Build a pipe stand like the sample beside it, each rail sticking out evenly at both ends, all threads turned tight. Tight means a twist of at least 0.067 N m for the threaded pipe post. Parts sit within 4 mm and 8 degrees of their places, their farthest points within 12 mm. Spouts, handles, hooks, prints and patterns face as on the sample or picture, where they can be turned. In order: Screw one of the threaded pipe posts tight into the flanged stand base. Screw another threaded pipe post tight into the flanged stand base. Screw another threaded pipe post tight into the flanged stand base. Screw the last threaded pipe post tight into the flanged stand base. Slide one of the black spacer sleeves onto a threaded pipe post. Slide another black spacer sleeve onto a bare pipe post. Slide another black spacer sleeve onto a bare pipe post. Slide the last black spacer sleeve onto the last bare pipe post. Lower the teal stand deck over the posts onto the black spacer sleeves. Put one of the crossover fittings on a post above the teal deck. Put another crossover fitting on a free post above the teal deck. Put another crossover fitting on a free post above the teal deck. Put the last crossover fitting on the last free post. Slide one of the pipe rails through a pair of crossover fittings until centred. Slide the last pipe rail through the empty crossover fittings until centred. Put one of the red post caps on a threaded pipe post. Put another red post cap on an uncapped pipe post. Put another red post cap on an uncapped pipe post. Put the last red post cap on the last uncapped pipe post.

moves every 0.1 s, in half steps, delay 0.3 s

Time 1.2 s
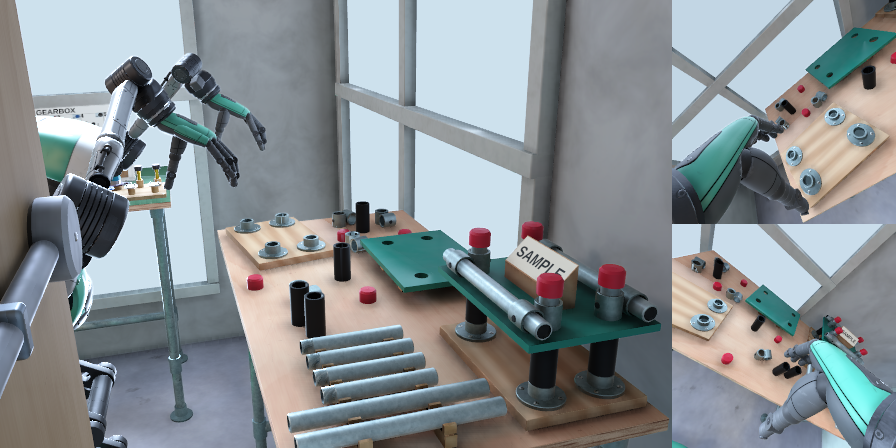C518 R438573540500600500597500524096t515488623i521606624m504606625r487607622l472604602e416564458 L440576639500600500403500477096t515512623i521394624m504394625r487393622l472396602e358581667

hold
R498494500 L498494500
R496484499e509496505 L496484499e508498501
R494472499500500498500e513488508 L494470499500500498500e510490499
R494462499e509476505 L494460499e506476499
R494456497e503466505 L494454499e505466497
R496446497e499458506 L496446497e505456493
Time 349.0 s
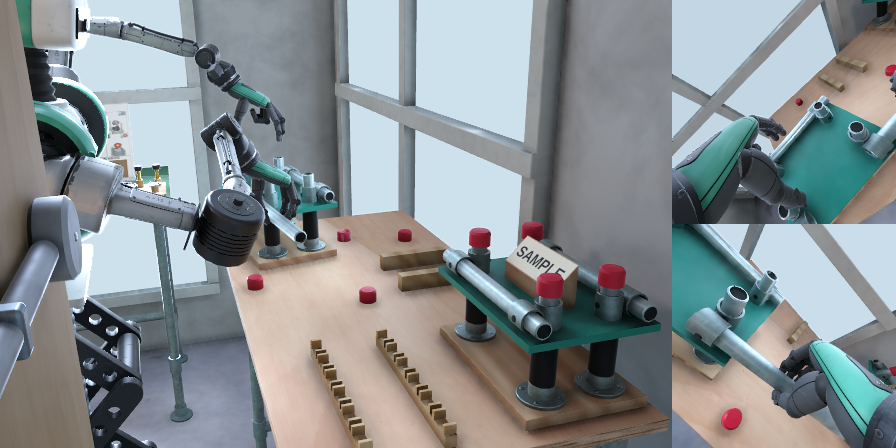C518 R466603576502600496588501548018t515530624i521564625m504563625r487564622l473560609e460577483 L453570637501600500401501485087t515504624i524402625m506402625r490459566l479461559e348500626

R472496556e489474551
R477496549t497524491i499485495r501494498l501499500e494464542
R483498536e496464530
R491496519e500472514
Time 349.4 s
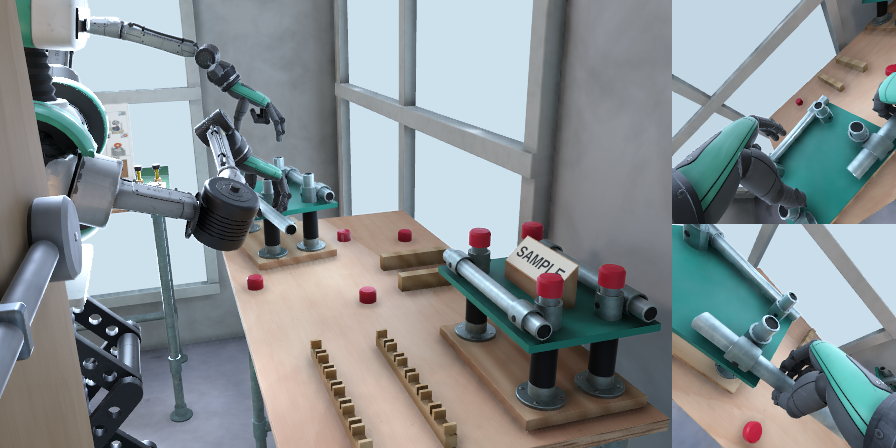C518 R460603589502600496588501548018t515530624i521564625m504563625r487564622l473560609e456576496 L453570637501600500401501485087t515504624i524402625m506402625r490459566l479461559e348500626

R497500506t498518494i499489497m501494498r501496498e504480503
Rt499506498i500496499m500498499r500499500l500500499e507486497
Rt500499500i500501500m500501500r500501500l500501500
Rt500499500i501502500m500501500r500501500l500502500e505490497
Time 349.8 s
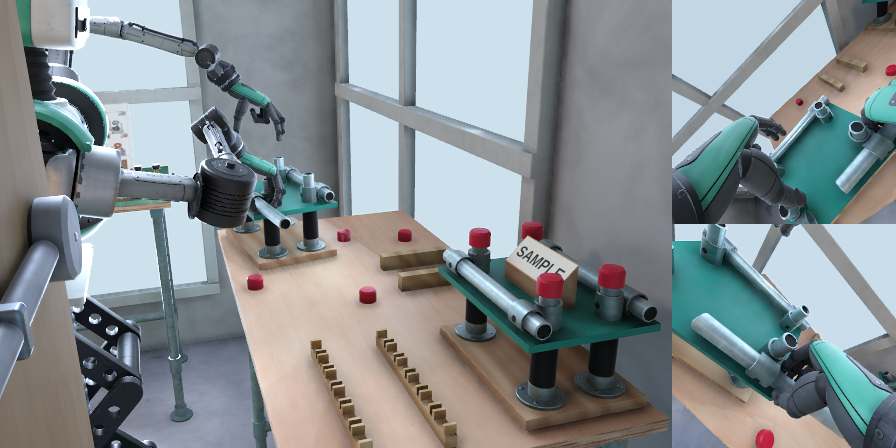C518 R457603595502600496588500548018t515530624i520563625m504563625r488564622l473559609e456568503 L453570637501600500401501485087t515504624i524402625m506402625r490459566l479461559e348500626

Rt500499500i500502500m500502500r500502500l500503501
Rt500499500i500502500m500503500r500503500l500503500
Rt500495500i500505500m500506500r500506500l500508500
Rt500493500i500507500m500507500r500507500l500513500
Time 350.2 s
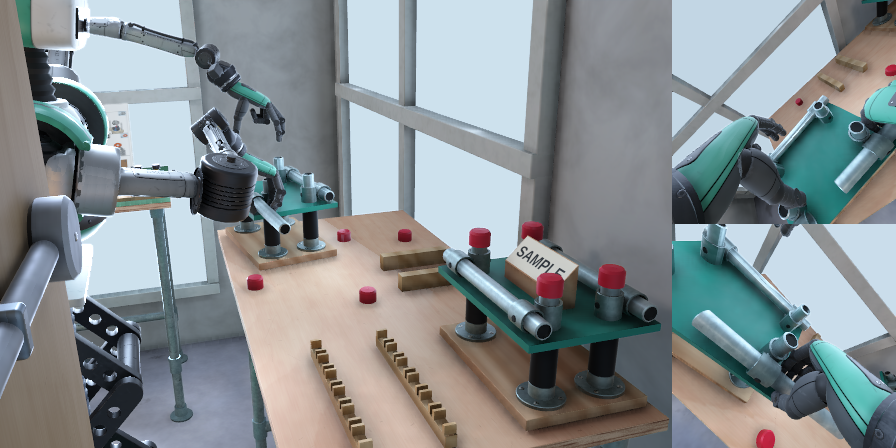C518 R457603595502600496588500548022t515527624i521565625m504565626r488565622l473560609e456566502 L453570637501600500401501485087t515504624i524402625m506402625r490459566l479461559e348500626

Rt500494500
Rt500497500i500503500
hold
hold
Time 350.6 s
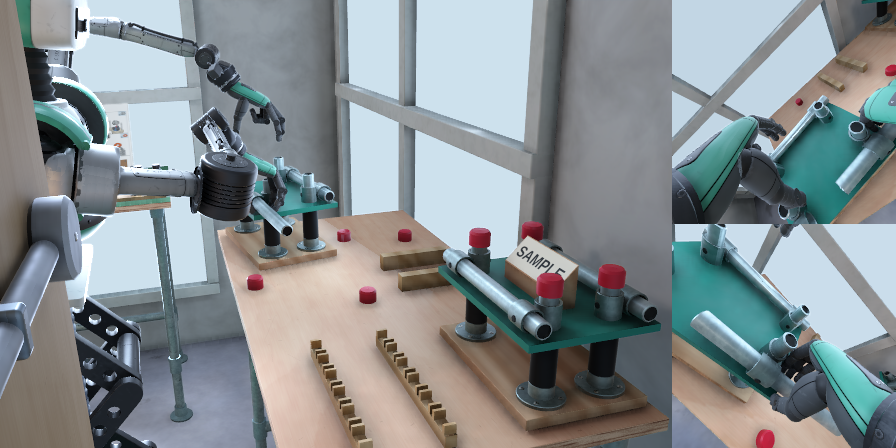C518 R457603595502600496588500548034t515522624i521571625m504571626r488571622l473571609e456566502 L453570637501600500401501485087t515504624i524402625m506402625r490459566l479461559e348500626

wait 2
R512502475502506500500e516484476
R523504451502510500500e525484455
R537504427502514502500e528496433
R543508411502518502500e528506419
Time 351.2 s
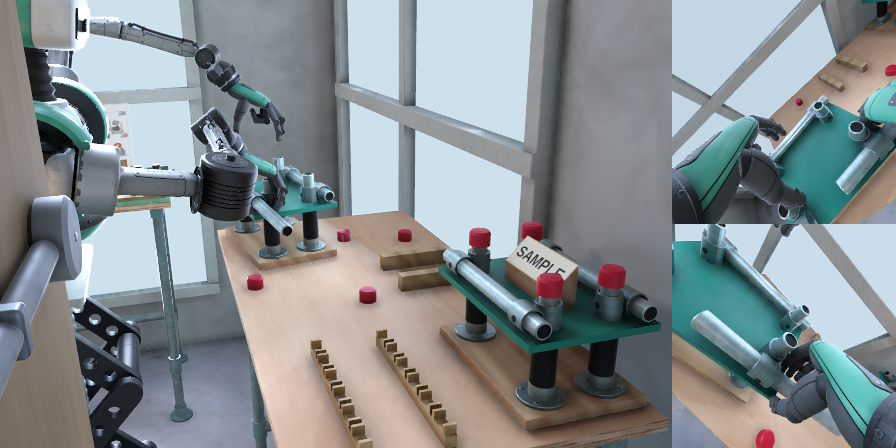C518 R457603595502600496588500548037t515521624i521573625m504573626r488573622l473575609e456566502 L453570637501600500401501485087t515504624i524402625m506402625r490459566l479461559e348500626

R548508404504520503500
R546508408502518502500
R540504421502516500500
R529504440500512500500
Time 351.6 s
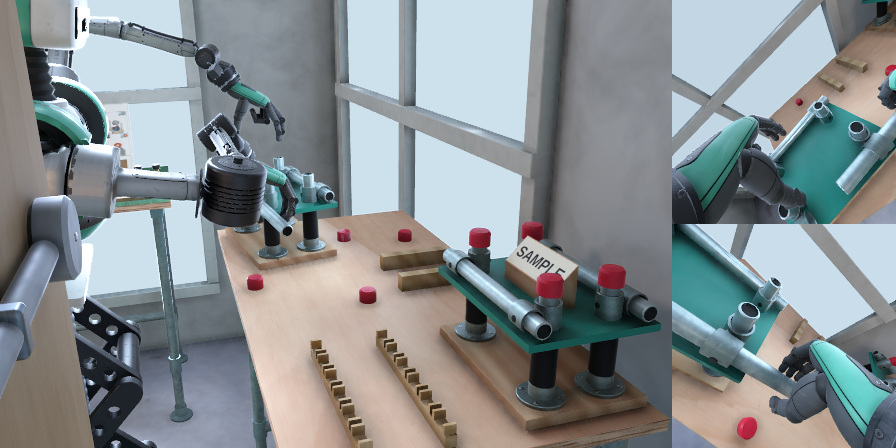C518 R467605576500600499593500536037t515521624i521573625m504573626r488573622l473575609e463565484 L453570637501600500401501485087t515504624i524402625m506402625r490459566l479461559e348500626

R517504466500508500500
hold
hold
Rt500504500i500497500m500496499r500497500l499497500
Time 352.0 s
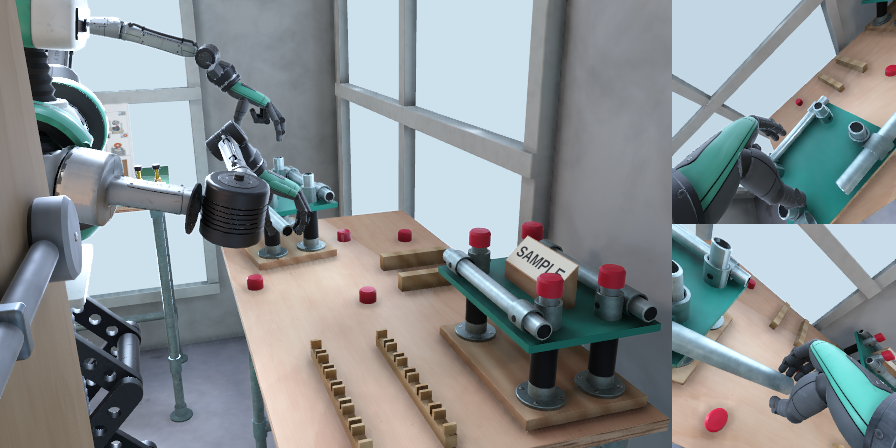C518 R473606563500600500596500527037t515521624i521573625m504573626r488573622l473575609e465567472 L453570637501600500401501485087t515504624i524402625m506402625r490459566l479461559e348500626

Rt500506500i500495500m500494499r500495500l499495500
Rm500494500r500495500
Rt500504500i500495500m500495500r500495500l500495500
R500500500t500504500i500495500m500496500r500494500l501495500
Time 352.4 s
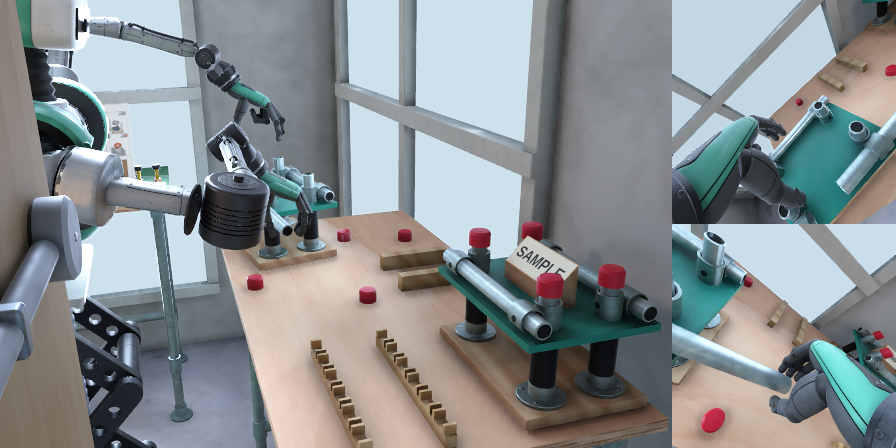C518 R473606563500600500596500527034t515522624i521571625m504571625r488572622l472573609e465567472 L453570637501600500401501485087t515504624i524402625m506402625r490459566l479461559e348500626

Ri500495500m500495500l501495500
Rt500504500i500495500m500495500r500494500l500495500
Rt500501500i500499500m501500500l500495500
Rt501506498i500498499m500500499r500497500
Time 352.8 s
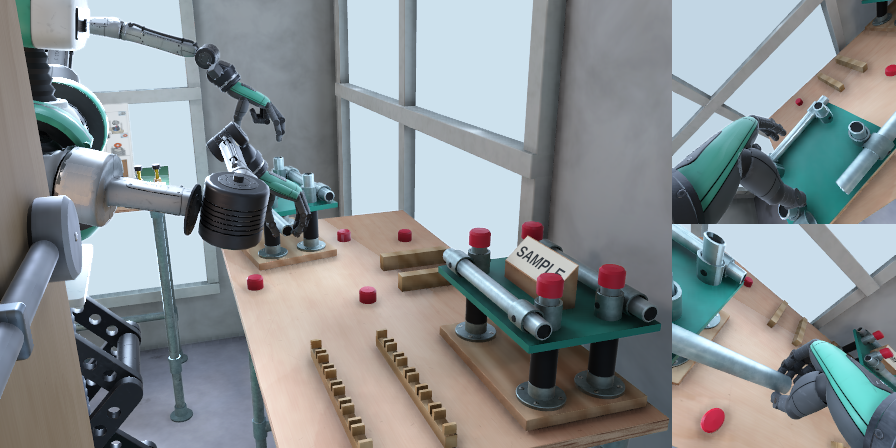C518 R474606563500600500596500527023t515527624i521565625m504565625r488565622l472567609e465567472 L453570637501600500401501485087t515504624i524402625m506402625r490459566l479461559e348500626

Rt501511497i500496498m500500499
Rt501512497i500494498m500498499
Ri500493498m500497499r500499500
Rt501509498m500496499
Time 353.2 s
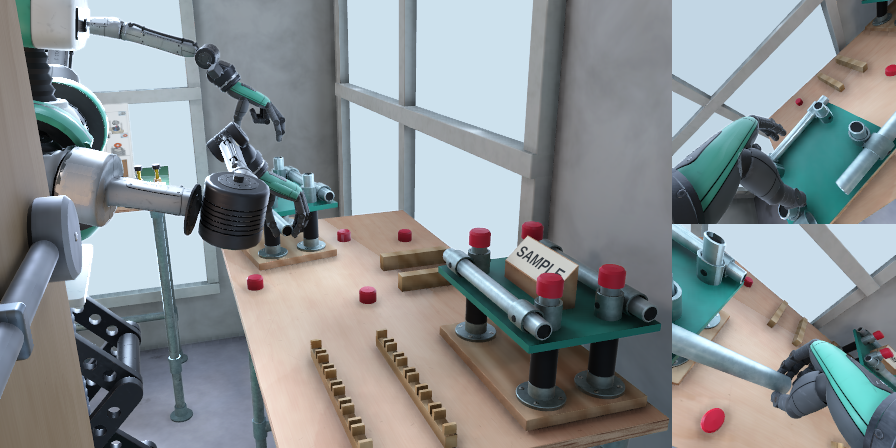C518 R474606563500600500596500527021t515528624i521564626m504564625r488560622l473561609e465567472 L453570637501600500401501485087t515504624i524402625m506402625r490459566l479461559e348500626

Ri500492498r500499500l500499500
Rr500499500
R498498502t501509498
R493494509
R487490520
R479486535e498488538
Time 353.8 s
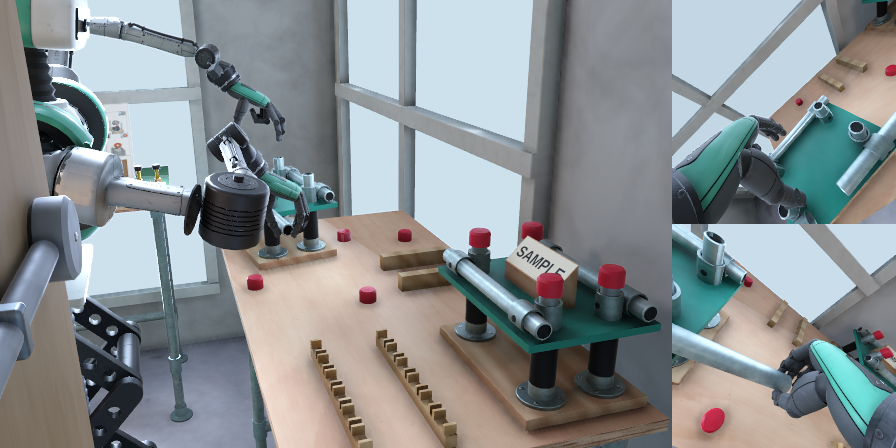C518 R474606563500600500596500526018t515530624i521564625m504563625r488559622l473560609e465567472 L453570637501600500401501485087t515504624i524402625m506402625r490459566l479461559e348500626

R473486545
R473488549
R473494549
R477496545
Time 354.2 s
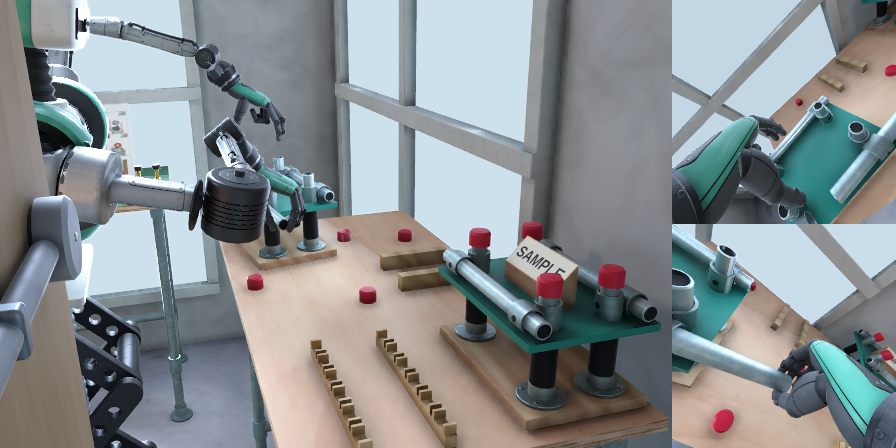C518 R470604568500600500596500526018t515531624i522564625m504562625r488558622l473560609e464566477 L453570637501600500401501485087t515504624i524402625m506402625r490459566l479461559e348500626

R483498536
R491498519
hold
R500500500t500510498i499491498r500499500l500499500
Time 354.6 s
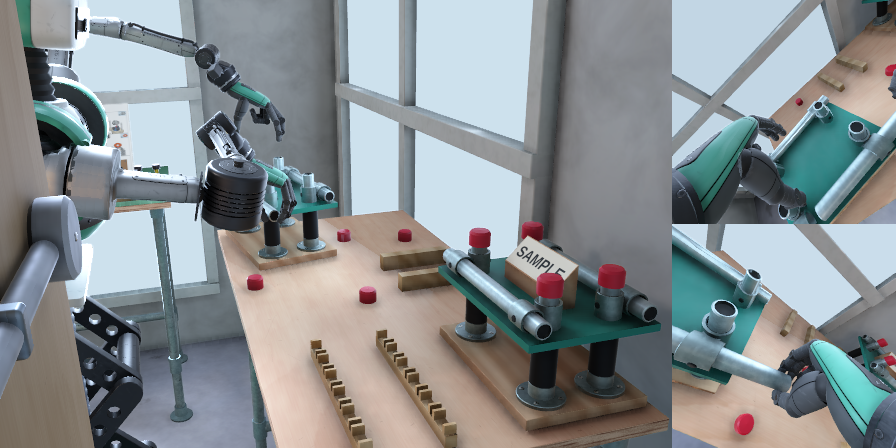C518 R465603579500600499596500526017t515531624i522564625m504562625r488558622l473560609e462565490 L453570637501600500401501485087t515504624i524402625m506402625r490459566l479461559e348500626

hold
R498500500
hold
R496500501
R496502501
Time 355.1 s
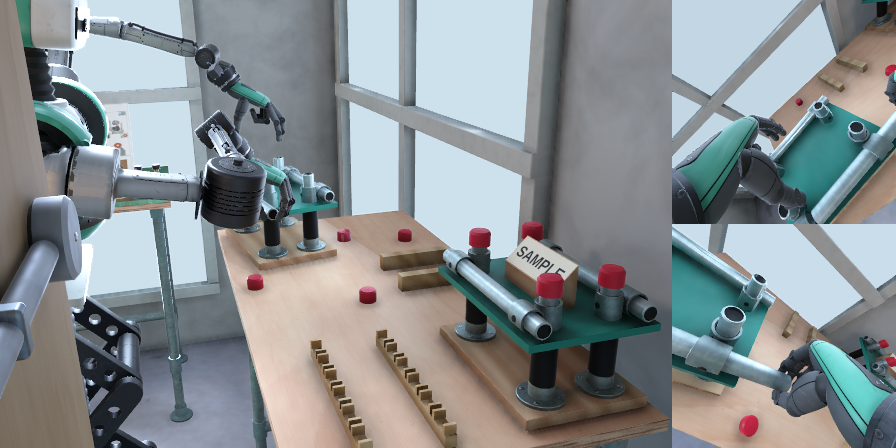C518 R464603580500600500596500526017t515531624i521564626m504562625r488558622l472559609e462565490 L453570637501600500401501485087t515504624i524402625m506402625r490459566l479461559e348500626

hold
hold
R498500500
hold
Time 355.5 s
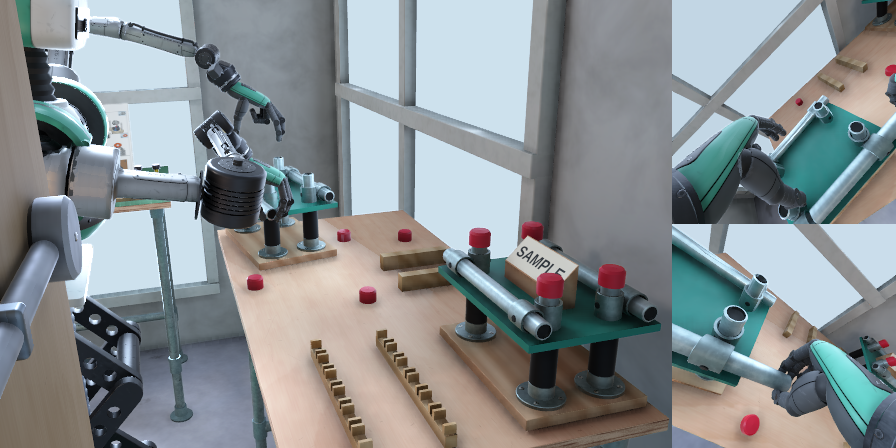C518 R464603580500600500596500526017t515531624i521564626m504562625r488557622l472559609e461565491 L453570637501600500401501485087t515504624i524402625m506402625r490459566l479461559e348500626

hold
R500500502
hold
R497500504
R497500506
R494500511
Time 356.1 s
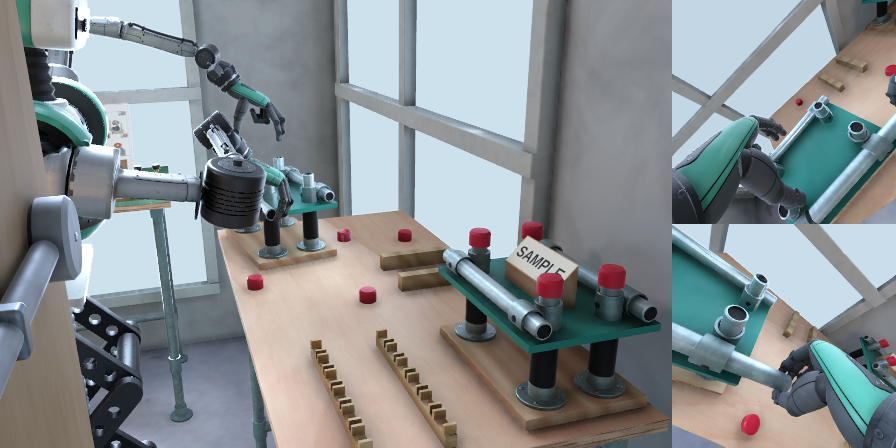C518 R464603580500600500596500526017t515531624i521564626m504562625r488557622l472559609e461565491 L453570637501600500401501485087t515504624i524402625m506402625r490459566l479461559e348500626

R492500515
R492500515
R494500511
R497500506
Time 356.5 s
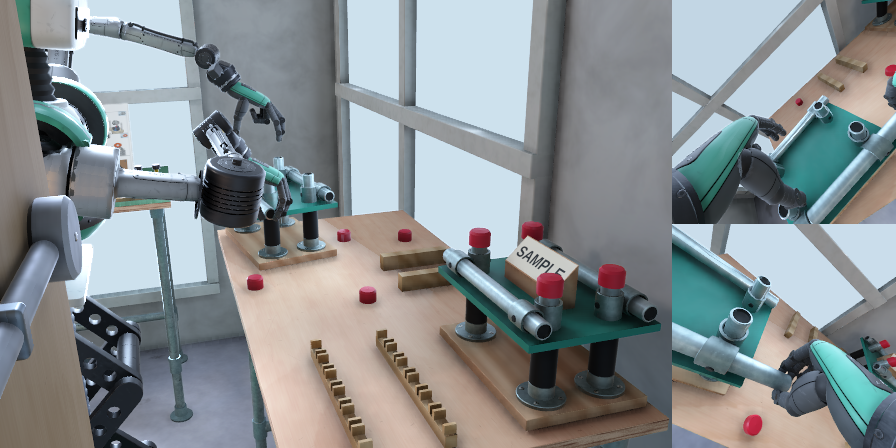C518 R463603582500600500596500526017t515531624i521564626m504562625r488557622l472559609e461565492 L453570637501600500401501485087t515504624i524402625m506402625r490459566l479461559e348500626

hold
hold
R494500511
R489500523e493488523
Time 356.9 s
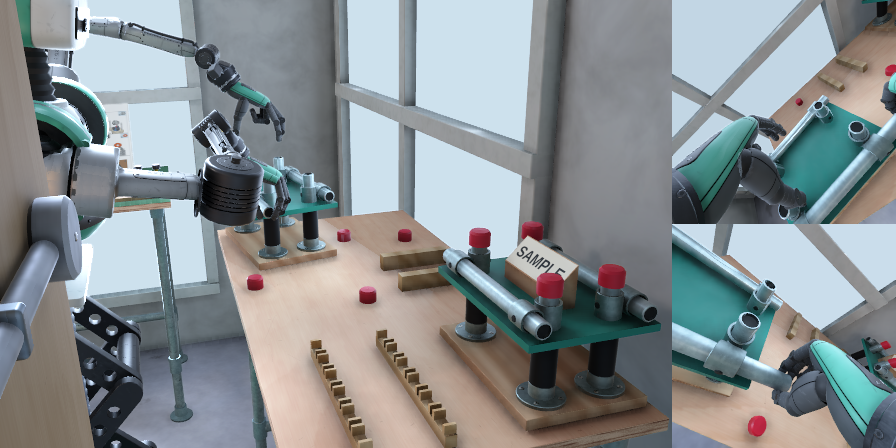C518 R462603584500600499596500526017t515531624i521564626m504562625r488557622l472559609e460565495 L453570637501600500401501485087t515504624i524402625m506402625r490459566l479461559e348500626

R483500534e491476533
R482498540e489468537
R482500540t500511497i499490497m501497500r500499500l500499500e487468536
R483498532e487470532
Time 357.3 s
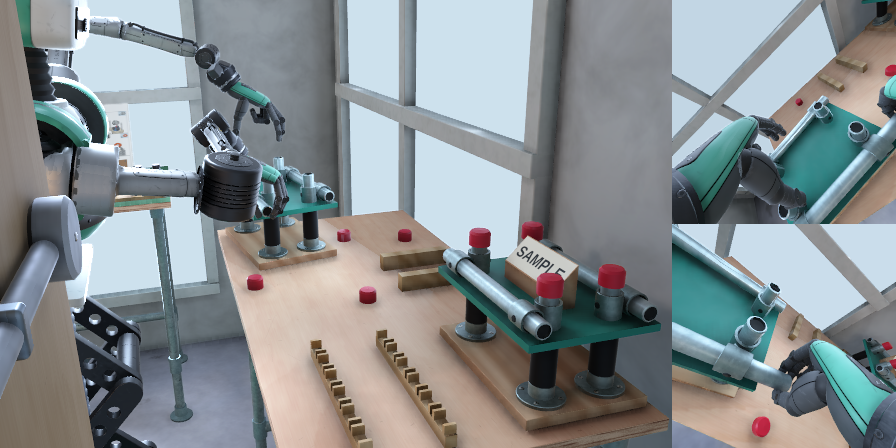C518 R460603587500600499596500526017t515531624i521564626m504562625r488557622l472559609e459564497 L453570637501600500401501485087t515504624i524402625m506402625r490459566l479461559e348500626

R489498523e491480521
R494498513
R497498506
hold
